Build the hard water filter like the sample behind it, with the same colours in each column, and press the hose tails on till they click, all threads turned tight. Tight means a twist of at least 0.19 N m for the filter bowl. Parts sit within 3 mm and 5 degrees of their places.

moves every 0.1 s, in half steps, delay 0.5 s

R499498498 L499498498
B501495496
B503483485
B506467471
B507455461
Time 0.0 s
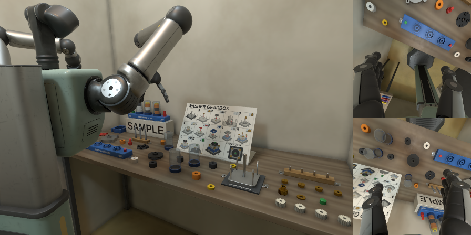C513 R467537516499600500402499522126t500425645i523574647m500574647r477574647e502457449 L363541531500600500597500478126t500576645i523426647m500426647r477426647e299457493

B508450457
B508451458
R491496495 B507460466
B504475479
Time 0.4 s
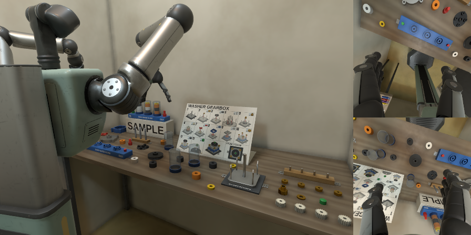C513 R473537514500600500403500525126t500425645i523574647m500574647r477574647e506457447 L369541532501600500597499475126t500576645i523426647m500426647r477426647e304457495

B501493493
hold
hold
L502500499
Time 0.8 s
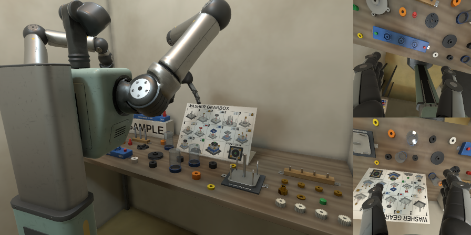C513 R511538500499600500407499537126t500425645i523574647m500574647r477574647e530457431 L410541531499600500593501463126t500576645i523426647m500426647r477426647e336457503

hold
hold
hold
hold
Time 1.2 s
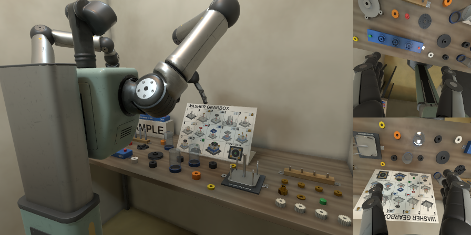C513 R513537497500600500408500539126t500425645i523574647m500574647r477574647e536457425 L413541531500600500592500461126t500576645i523426647m500426647r477426647e344458504

hold
hold
hold
hold
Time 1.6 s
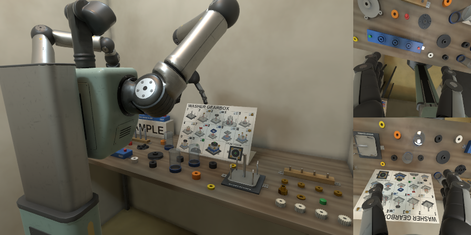C513 R515537497499600500408499539126t500425645i523574647m500574647r477574647e537457425 L415541531499600500592501461126t500576645i523426647m500426647r477426647e345457504

hold
hold
hold
hold
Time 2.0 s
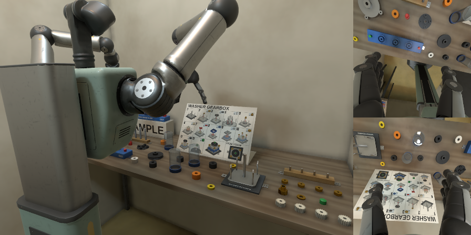C513 R514537497499600500408499539126t500425645i523574647m500574647r477574647e537457425 L414541531500600500592500461126t500576645i523426647m500426647r477426647e345457504

Li500494498r500495498
Li500485492r500485492
Li500484492r500483491
Li500478485r500478486
Li500484489r500484489
Li500489491r500489492
Lr500495496
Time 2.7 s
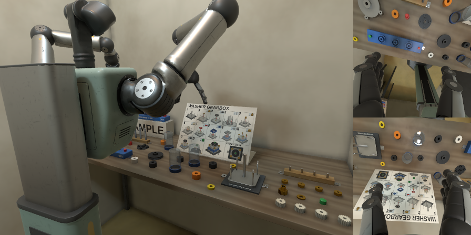C513 R514537497499600500408499539126t500425645i523574647m500574647r477574647e537457425 L414541531500600500592500461126t500576645i523426647m500426647r477426647e345457504

hold
L500502500500498500500t500498500m500502500
L505510511500490500500t500494500m500506500
L508520525500482500500t500491500m500509500
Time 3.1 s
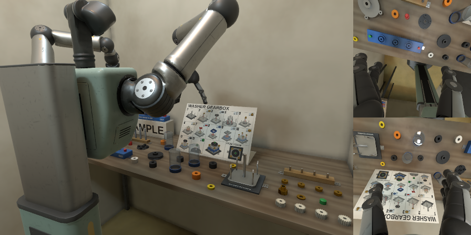C513 R514537497499600500408499539126t500425645i523574647m500574647r477574647e537457425 L415541531500600500592500461126t500576645i523402633m500426647r477402633e345457504

L514532538498474501500t500490500m500510500
L518540547499466503500t500490500m500510500
L518542549499464503500t500492500m500510500
L518542547501464502500t500493500m500511500
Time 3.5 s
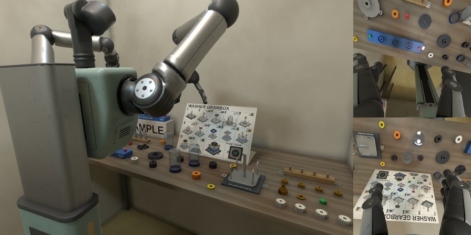C513 R514537497499600500408499539126t500425645i523574647m500574647r477574647e537457425 L415541531500600500592500461126t500575645i523402633m500427647r477397629e345457504

L518542547501466502500t500494500m500511500
L518540547500466500500t500494499m500511499
L518540547500466500500t500493499m500511500
L516540548501466502500t500492499m500511500
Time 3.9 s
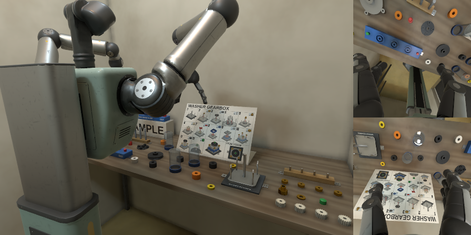C513 R514537497499600500408499539126t500425645i523574647m500574647r477574647e537457425 L418547539499600499598501479108t500564645i523402633m500438647r477397629e351461510

L516542548501464502500t500492499m500512500
L518540547501464502500t500491500m500512500e549530523
L518540547501466502500t500491500m500512500
L518540547501466502500t500491500m500505500
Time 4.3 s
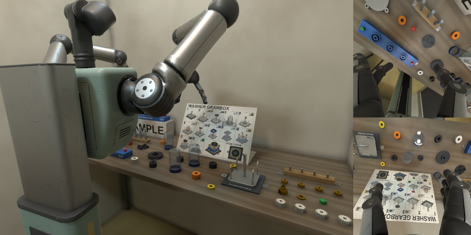C513 R514537497499600500408499539126t500425645i523574647m500574647r477574647e537457425 L422557550498600497600502506088t500557646i523402633m500451647r477397629e359467517

L518542547499466503500t500491500m500505500
L517540545502466504500t500490500
L517540545502466504500t500489500
L516542543501466502500t500496499i500496496m500508498
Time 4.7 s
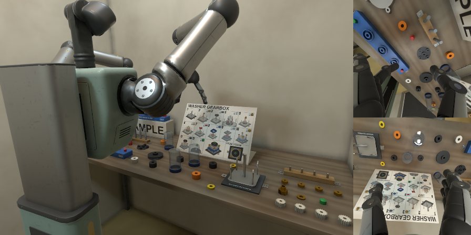C513 R514537497499600500408499539126t500425645i523574647m500574647r477574647e537457425 L426566561497600496594504533066t500548645i523402633m500465647r477397629e368473523

L516546539501466502500t500482495i500498498m500528489r500503502
L512546534502468504500t500498500i500496496m500499500r500500499
L508540525502474504500t500498501r500499499
L505528513503482501500
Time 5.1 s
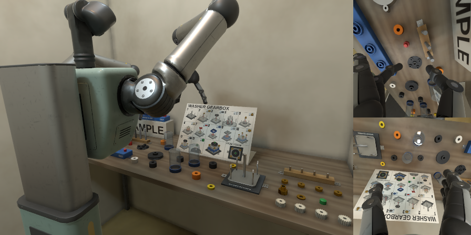C513 R514537497499600500408499539126t500425645i523574647m500574647r477574647e537457425 L430576572496600494582507557049t500539645i523402633m500472647r477397629e379482528

L502514504502490499500
hold
hold
hold
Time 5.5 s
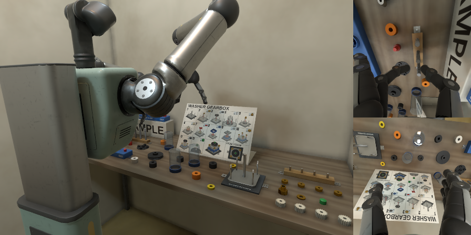C513 R514537497499600500408499539126t500425645i523574647m500574647r477574647e537457425 L434586581495600493565509576020t500526643i523403634m500489642r477400631e391493530

hold
hold
L496498495
hold
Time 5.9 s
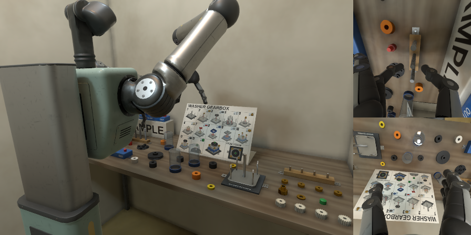C513 R514537497499600500408499539126t500425645i523574647m500574647r477574647e537457425 L435590583495600493557509581038t500529645i523403634m500474646r477397629e393497531

hold
L498498496
hold
hold
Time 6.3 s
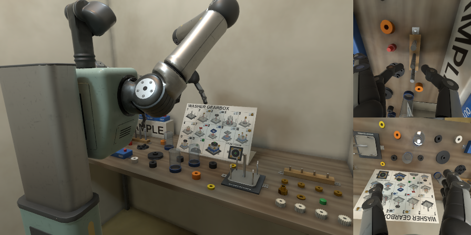C513 R514537497499600500408499539126t500425645i523574647m500574647r477574647e537457425 L435590583495600493558509581038t500529645i523403634m500474646r477397629e393497531

L499504498t500496500m500503500
L503514497t500495500m500504500
L503530497m500504500
L501542497t500495500m500504500
L498548496t500495500m500504500
L498548496m500504500
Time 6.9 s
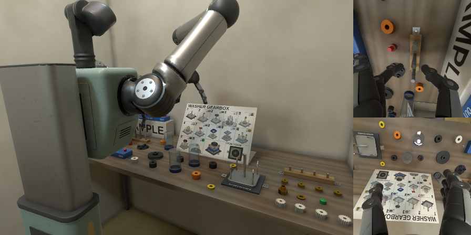C513 R514537497499600500408499539126t500425645i523574647m500574647r477574647e537457425 L435590583495600493558509581038t500529645i523403634m500474646r477397629e392497531

L498536496t500495500m500504500e510540504
L498526496t500496500m500504500e508532503
L497516497t500496500m500504500
Lt500496500m500504500
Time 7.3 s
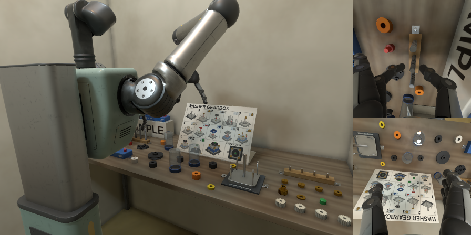C513 R514537497499600500408499539126t500425645i523574647m500574647r477574647e537457425 L436596583495600493558509581029t500524645i523403634m500478646r477397629e393501532

Lt500496500m500504500
Lt500496500m500504500
Lt500496500m500504500
Lt500496500m500504500
